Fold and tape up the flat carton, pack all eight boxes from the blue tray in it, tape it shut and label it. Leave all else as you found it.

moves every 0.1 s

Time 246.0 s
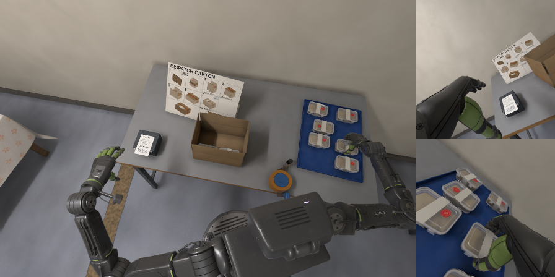C565 R686783371500600500526500597069t516505625i521589626m504589625r487589622l473585609e677719272 L409716319505591542489542410096t515513623i521395624m504394625r487393622l472396602e419729222

R492457500
R483461499t499522498m501493499e500502497
R468468500
R455475501
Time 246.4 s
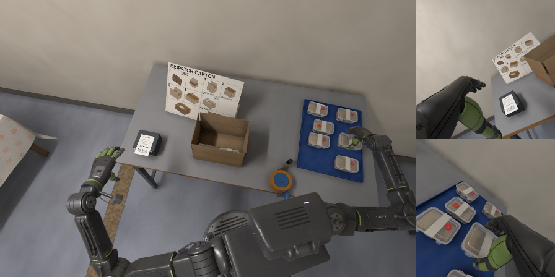C565 R678766371500600500526500597069t515505624i521588626m504589625r487589622l473585609e678719271 L409716319505591542489542410096t515513623i521395624m504394625r487393622l472396602e419729222

R446479502
R442480502e500494515
R441480501e499495520
R441480501
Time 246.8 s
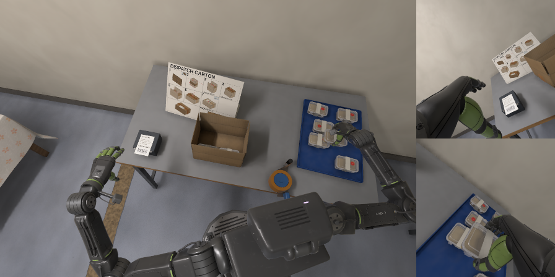C565 R654757371500600500526500597069t515505624i521588626m504589625r487589622l473585609e677716277 L409716319505591542489542410096t515513623i521395624m504394625r487393622l472396602e419729222

R441481501499500501500
R441481501
R441480501
R441480501
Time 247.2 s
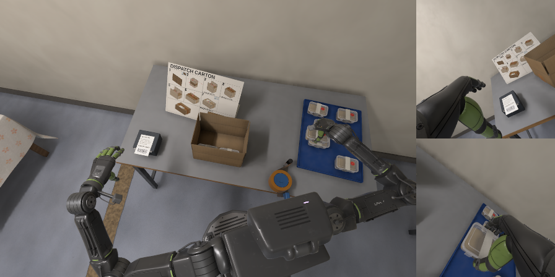C565 R628749372500600499526501597069t515505624i521588626m504589625r487589622l473585609e675709293 L409716319505591542489542410096t515513623i521395624m504394625r487393622l472396602e419729222

R442480500
R442481500
R442481501e470471546
R442480501e465469544
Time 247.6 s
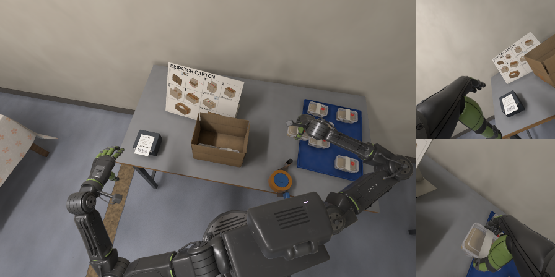C565 R602741372500600499526501597069t515505624i521588626m504589625r487589622l473585609e665698313 L409716319505591542489542410096t515513623i521395624m504394625r487393622l472396602e419729222

R442480500e460470541
R441483500e455473538
R441484500e451475534
R441486500499499501500e449479530
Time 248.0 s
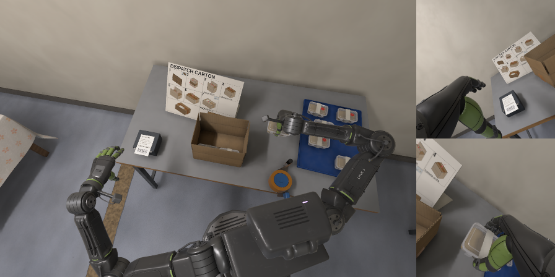C565 R576734373500600499526501597069t515505624i521588626m504589625r487589622l473585609e645686330 L409716319505591542489542410096t515513623i521395624m504394625r487393622l472396602e419729222

R441490500e446482527
R441493500e443487523
R441495500e442490518
R441496499e441493513
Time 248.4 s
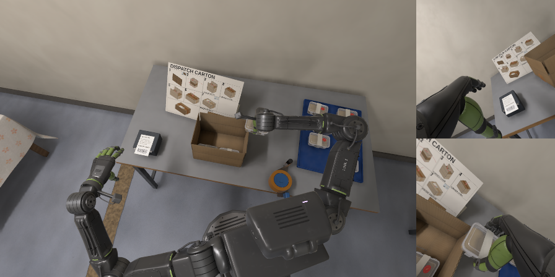C565 R550731373500600498525502597069t515505624i521588626m504589625r487589622l473585609e621680340 L408716319505591542489542410096t515513623i521395624m504394625r487393622l472396602e419729222

R441496500e440494509
R445497500t501522499e444497505
R466498500
hold
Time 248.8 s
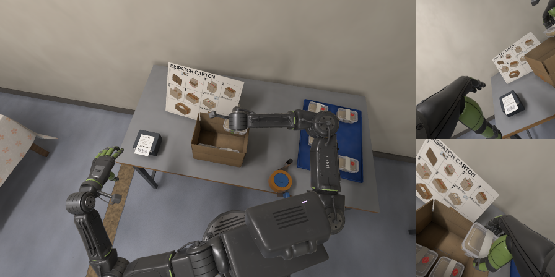C565 R527730374500600498525502597069t515505624i521588626m504589625r487589622l473585609e599678343 L408716319505591542489542410096t515513623i521395624m504394625r487393622l472396602e419729222

hold
R504498499
hold
hold
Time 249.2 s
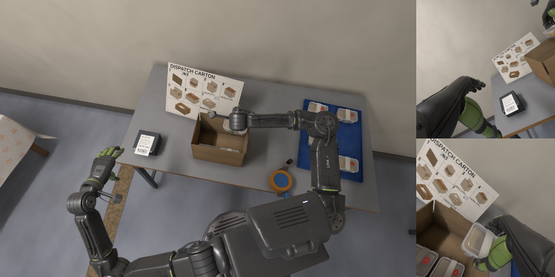C565 R528730374499600498525502597069t515505624i521588626m504589625r487589622l473585609e599678343 L409716319505591542489542410096t515513623i521395624m504394625r487393622l472396602e419729222

hold
R502499499
hold
hold
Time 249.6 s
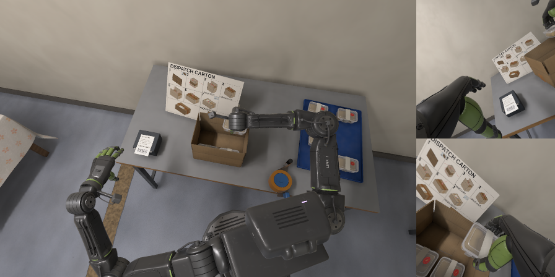C565 R528730374500600498525502597069t515505624i521588626m504589625r487589622l473585609e599678343 L408716319505591542489542410096t515513623i521395624m504394625r487393622l472396602e419729222

hold
hold
hold
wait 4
R502520500
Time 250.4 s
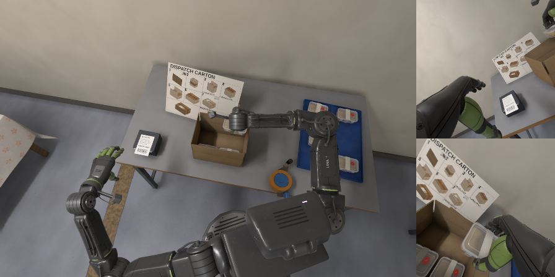C565 R528731374499600498525502597069t515505624i521588626m504589625r487589622l473585609e599678343 L408716319505591542489542410096t515513623i521395624m504394625r487393622l472396602e419729222

R502542500
R502552500
R501550501e495523506
R501549500e494522505
